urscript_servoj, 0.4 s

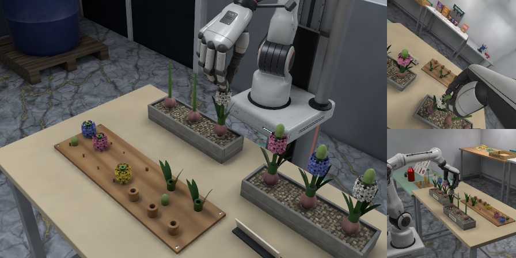R joints -22 -21 112 -31 63 6, 491 155 241, 0 0 -100, 100 8 0, 6, tips 21 52 176, 32 84 179, 6 76 178, -18 73 173, -39 75 155. Torso joints 339. Base. Camera 1207 818 764, -55 -60 -58, -75 66 3
servoj([-0.3918, -0.3584, 1.9572, -0.5339, 1.0946, 0.0994])
rq_move(243)
set_thumb([0.021, 0.052, 0.176])
set_index([0.032, 0.084, 0.179])
set_middle([0.006, 0.076, 0.178])
set_ring([-0.018, 0.073, 0.173])
set_little([-0.039, 0.075, 0.155])
set_torso([0.339])
set_base([0.000, 0.000, 0.0000])

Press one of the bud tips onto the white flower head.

servoj([-0.3894, -0.3586, 1.9790, -0.5273, 1.0729, 0.1087])
rq_move(255)
set_thumb([0.022, 0.056, 0.174])
set_index([0.032, 0.081, 0.178])
set_middle([0.006, 0.075, 0.177])
set_base([0.000, 0.000, 0.0001])
